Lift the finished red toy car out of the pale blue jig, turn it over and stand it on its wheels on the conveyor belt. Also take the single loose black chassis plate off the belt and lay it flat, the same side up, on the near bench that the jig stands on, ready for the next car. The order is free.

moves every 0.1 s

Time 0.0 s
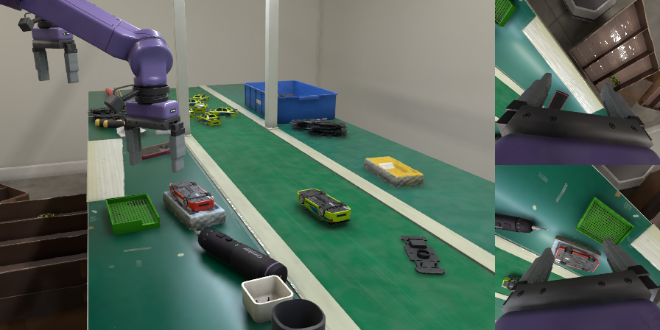C518 R452573468500600500411500545094e378481456 L376541547500600500411500545094e302487507

hold
R501501502500497500500
R503502504500494500500
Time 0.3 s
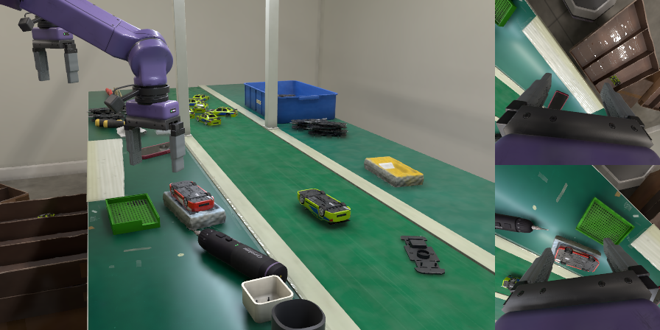C518 R453573468500600500410500544094e378481456 L376541547500600500411500545094e302487507

R506504508500488500500
R509506511500482500500
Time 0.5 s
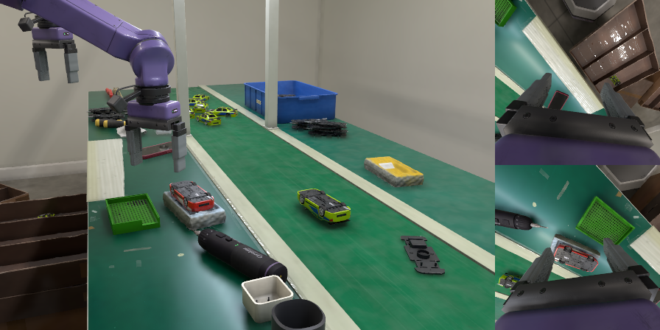C518 R453573469500600500408500540094e379481456 L376541547500600500411500545094e302487507

R511508514500478500500
R512508516500475500500
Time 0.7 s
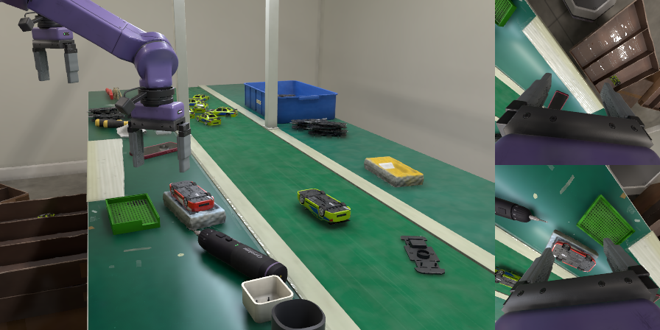C518 R455575471500600500404500529094e382481456 L376541547500600500411500545094e302487507

R513509517500474500500
R513509517500474500500e520502502
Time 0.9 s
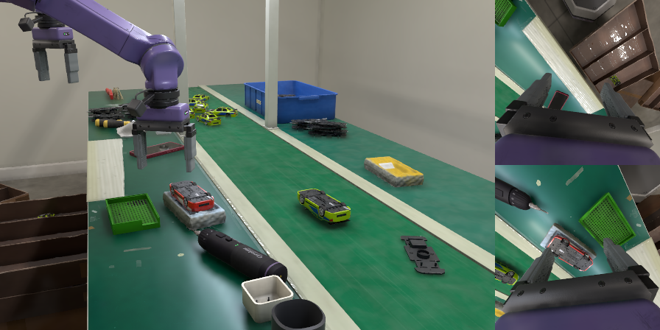C518 R457576474500600500401500515094e385481456 L376541547500600500411500545094e302487507

R513509517500474500500e520503503
R513509518500474500500
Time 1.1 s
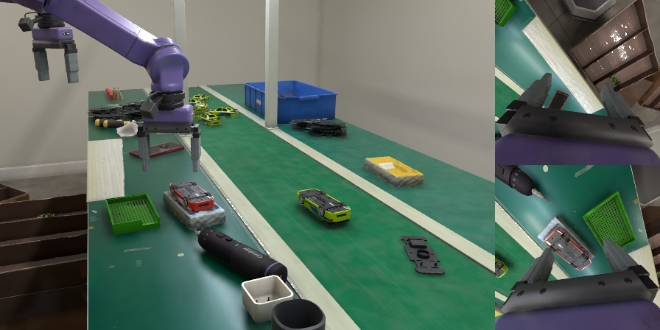C518 R459577477500600500400500501094e389481456 L376541547500600500411500545094e302487507

R513509518500474500500
R513509517501474500500
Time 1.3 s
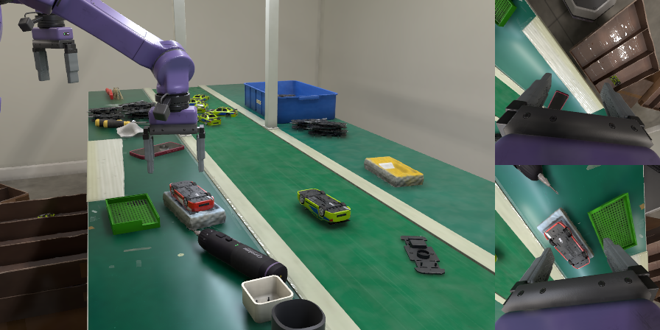C518 R461579480499600499401499487094e392482457 L376541547500600500411500545094e302487507

R513509516501474499500
R512508516501475499500
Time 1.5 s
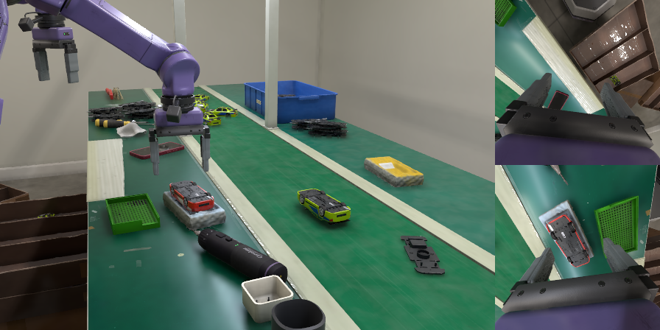C518 R463580482499600500404499473094e396483456 L376541547500600500411500545094e302487507

R511507514500478499500
R508506512500482500500
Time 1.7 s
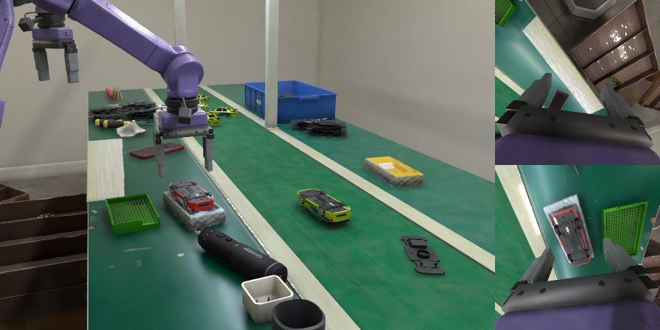C518 R465582485500600500408500460094e399483456 L376541547500600500411500545094e302487507

R506504508500488500500
hold
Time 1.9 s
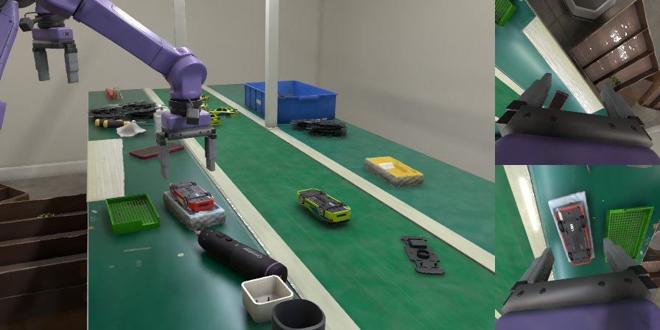C518 R466583486500600500412500453094e401484456 L376541547500600500411500545094e302487507

hold
hold
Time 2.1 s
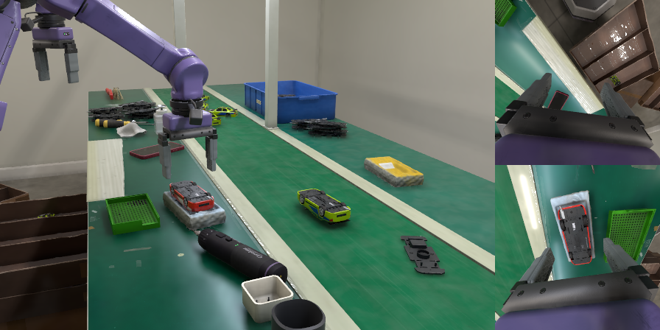C518 R467583487500600500413500451094e401484456 L376541547500600500411500545094e302487507

R500501500500500500488
R500510500
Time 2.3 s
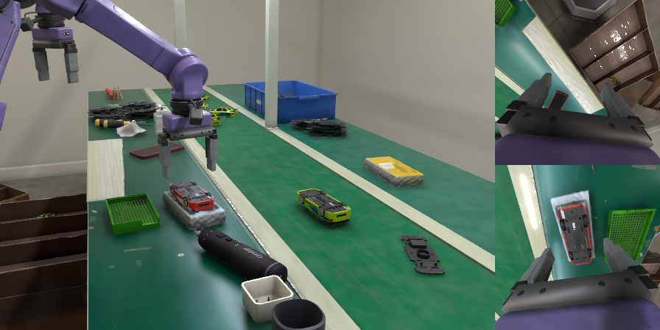C518 R466583487500600500413500451092e401484456 L376541547500600500411500545094e302487507

R500520500e505506508
R499530500e509509511
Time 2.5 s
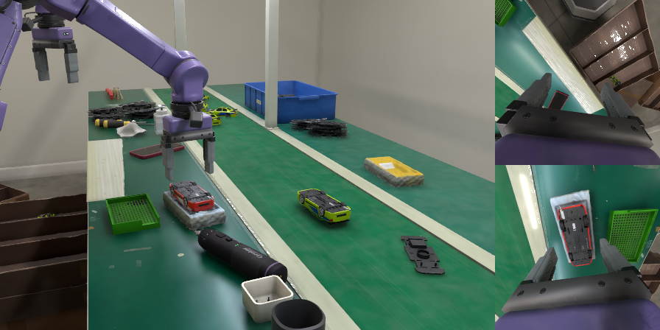C518 R467585487500600500413500451082e402485457 L376541547500600500411500545094e302487507

R499535500e512511513
R499533500
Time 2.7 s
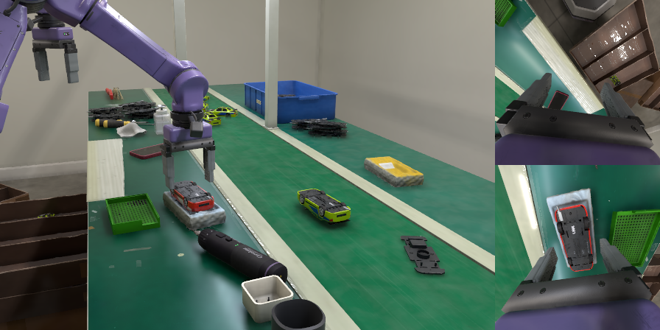C518 R466590487500600500413500451082e404487459 L376541547500600500411500545094e302487507

R499526500
R499516500
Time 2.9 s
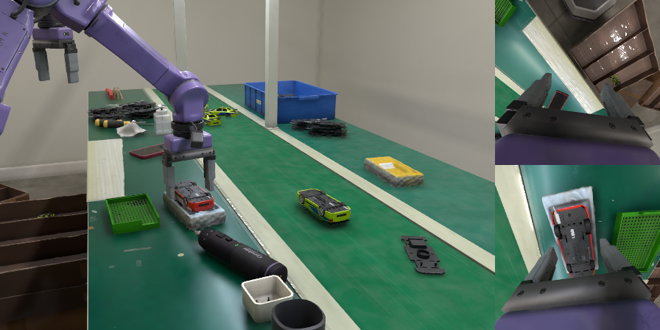C518 R466595487500600500413499451082e406488461 L376541547500600500411500545094e302487507

R499508500
hold
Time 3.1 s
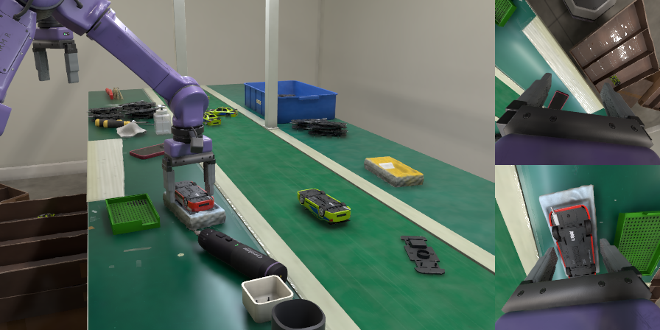C518 R466597487500600500413500451082e407489461 L376541547500600500411500545094e302487507

R500501500500501500460
R500500500500501500460
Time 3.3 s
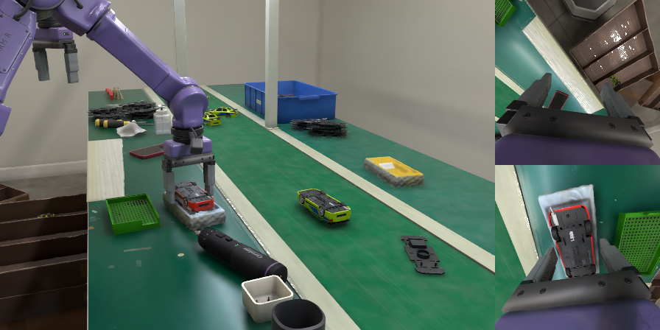C518 R466597487500600500413500451076e407489461 L376541547500600500411500545094e302487507

R500500500500501500460
R500500500500500500490
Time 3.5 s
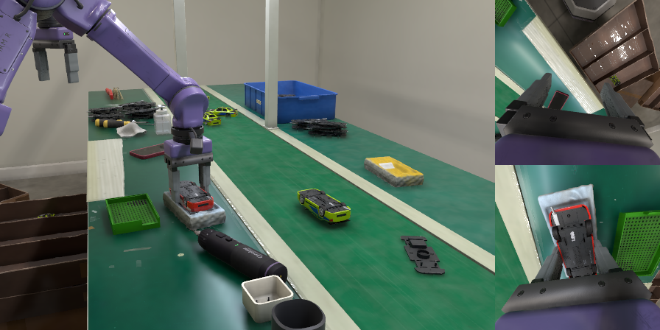C518 R466597487500600500413500451058e407489461 L376541547500600500411500545094e302487507

R500500500500500500490
R500500500500500500490
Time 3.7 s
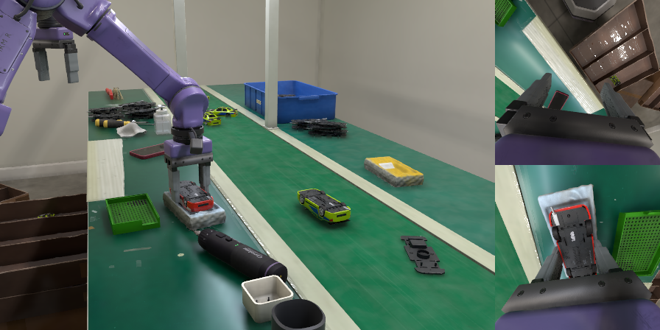C518 R466597487500600500413500451058e407489461 L376541547500600500411500545094e302487507

hold
hold
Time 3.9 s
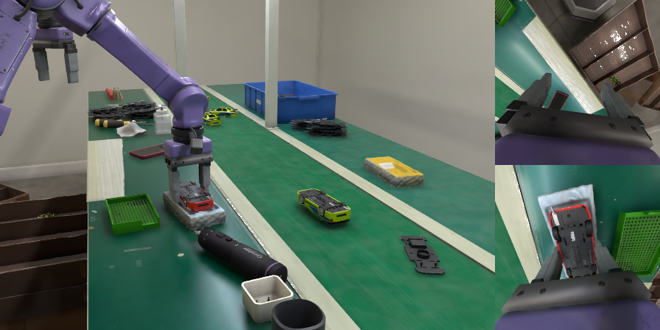C518 R466597487500600500413500451058e407489461 L376541547500600500411500545094e302487507

hold
hold
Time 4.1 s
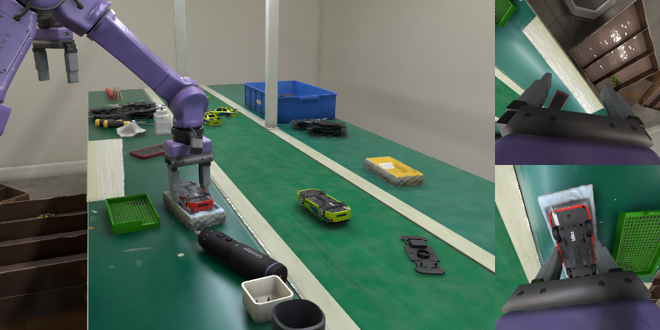C518 R466597487500600500413500451058e407489461 L376541547500600500411500545094e302487507

R500492500 L504500499498500497500
R500482500 L509501498496500494500
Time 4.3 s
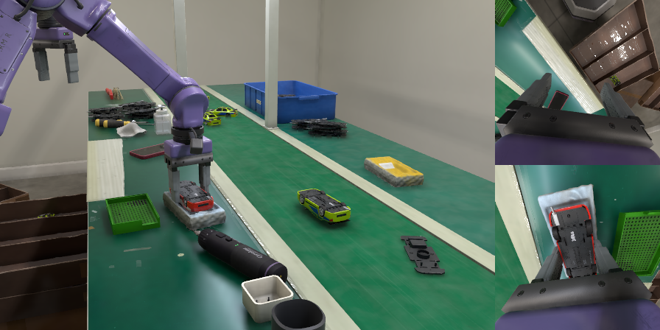C518 R466597487500600500413499451058e407489461 L377541547500600500411500545094e302487508

R499466501501499500500 L515502497493500490500
R495453505501498501500 L520503496490499486500
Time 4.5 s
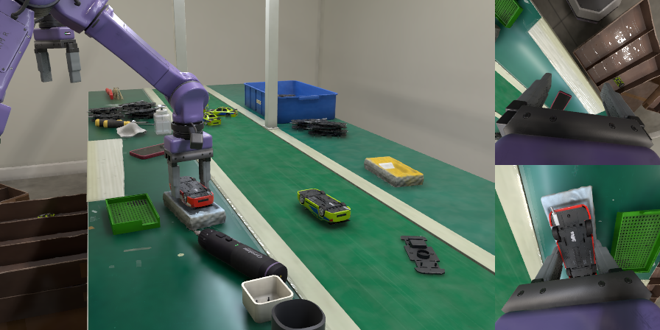C518 R466593487500600500413500451058e405487460 L379541547505600497411506545094e302487509

R486447515503495504500 L524503496488499483500
R475447528504491508500e485488483 L527502496487499482500
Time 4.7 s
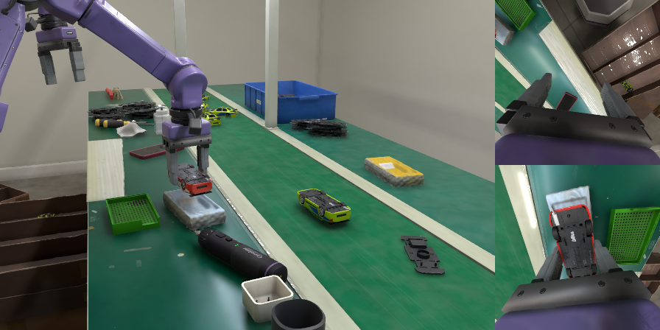C518 R465585488499600501414499450058e402485457 L382541546513599491411516543094e301488511

R465455540507487512500e492491485 L528502496486499481500
R458462547508484515500e500495489 L529502495486499481500
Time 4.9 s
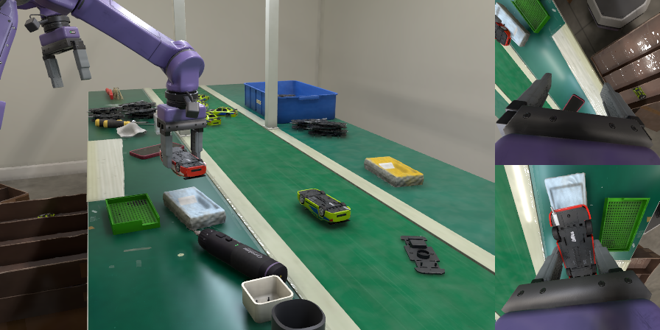C518 R460577494493600504417496445058e400483454 L387542545523596483413528542094e300489515

R454467551509483517500 L529502495486499480500
R452469553509482517500 L528502495486500480470
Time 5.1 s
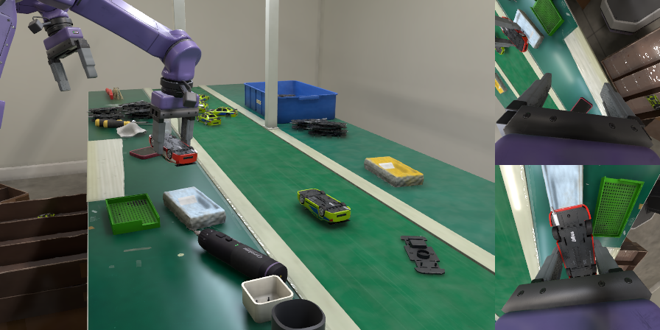C518 R453572501484598507423492437058e400482453 L391542544533591476417540538094e299491518

R451469553510482517500 L528501495486500480500
R451470553510482517500 L528501496486500480500
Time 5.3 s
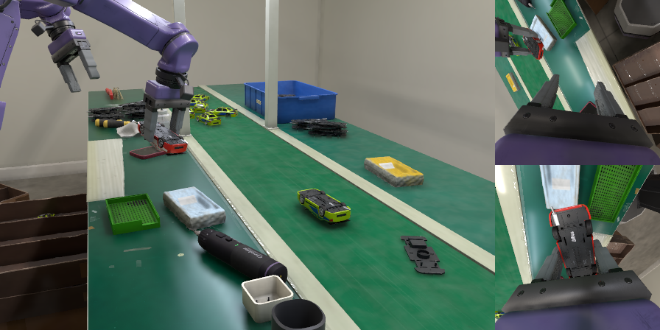C518 R446567510475596510430489429058e402482452 L396542544542585469422551535064e298492522

R453470551509483517500e516508505 L528500495486499480500
R456472547509484516500e516510509 L528500496486499481500
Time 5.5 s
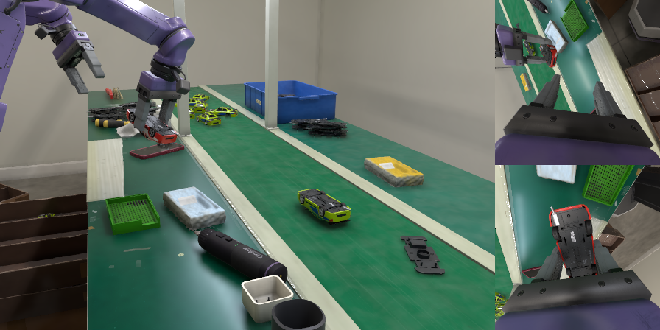C518 R438563518465593512438487423058e405483452 L400543543551578463428562531064e297495525

R463476540508487514500 L526500496487499481500
R471482531506490511500 L524500497488499483500
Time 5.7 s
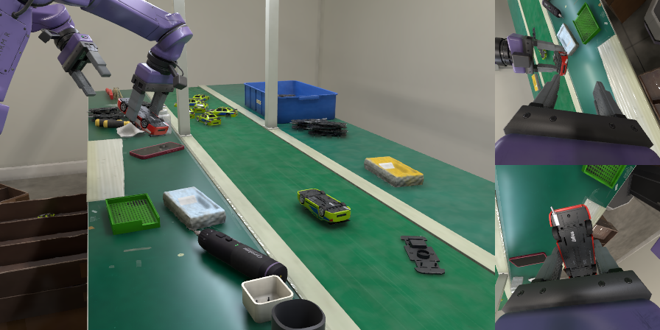C518 R432559525457589512446485417058e407485454 L405543542559569458434571525064e297498529

R482488519504494507500 L519499498490499486500
L515499498492499489500
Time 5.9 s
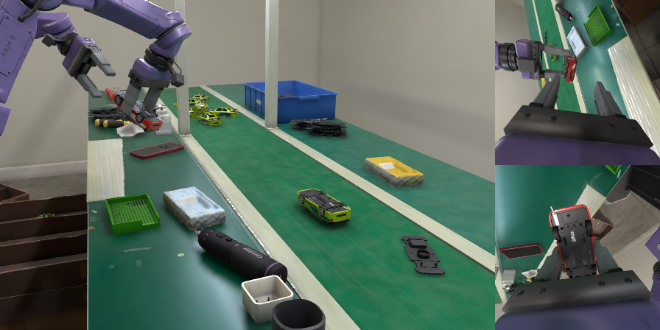C518 R428556529452587513450485415058e409486455 L408543542565561454441578520064e297501532

L509499499
hold
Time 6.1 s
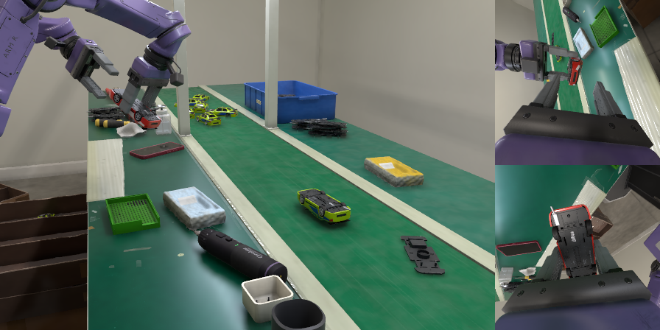C518 R428556530451586513451485414058e409486455 L410543542568556452444581517064e297503533

L501499500499500498500
hold
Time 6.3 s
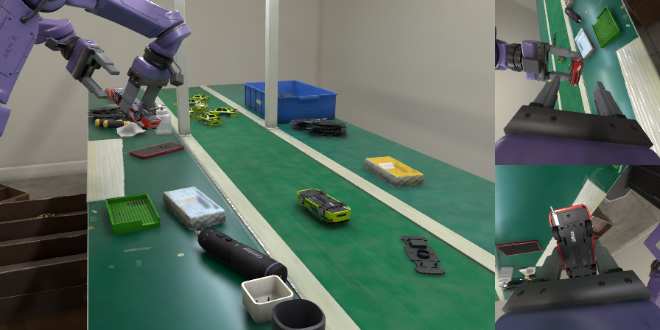C518 R427556530451586513451485414058e409486455 L411542542568555452445582517064e297503534

hold
hold
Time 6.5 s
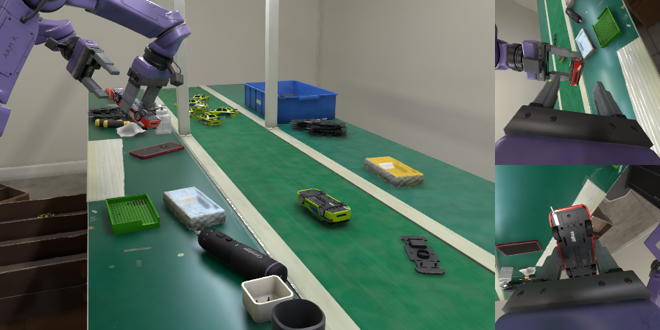C518 R427556530451586513451485414058e409486455 L410542542569555452446582516064e297503534

hold
L500500499
hold
L501501499
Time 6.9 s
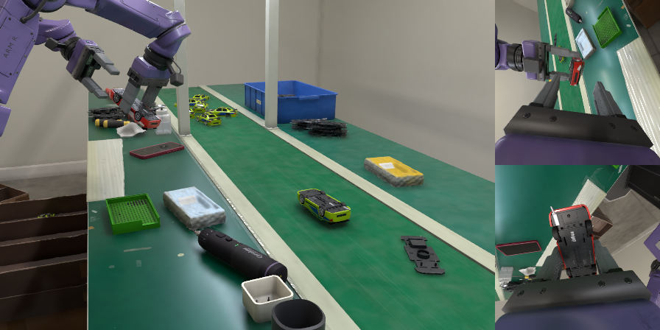C518 R428556530451586513451485414058e409486455 L411543542569555452446582516064e297503534

L506505495
L514511490
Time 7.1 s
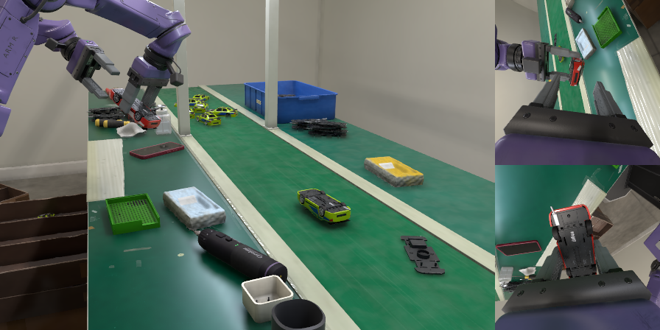C518 R427556530451586513451485414058e409486455 L411543541569555452446582516064e297503534

L525519482
R500500500 L533525476
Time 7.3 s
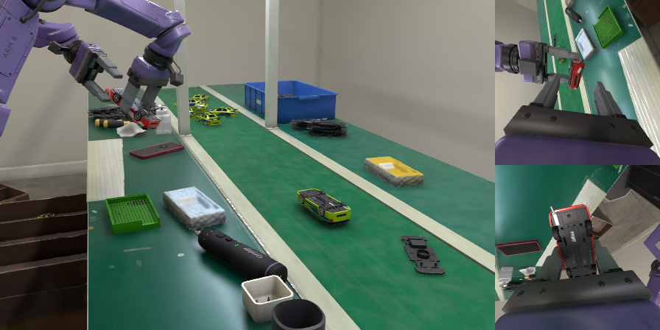C518 R427556530451586513451485414058e409486455 L414545539568555452446582516064e299504534

L537528474
L535528474
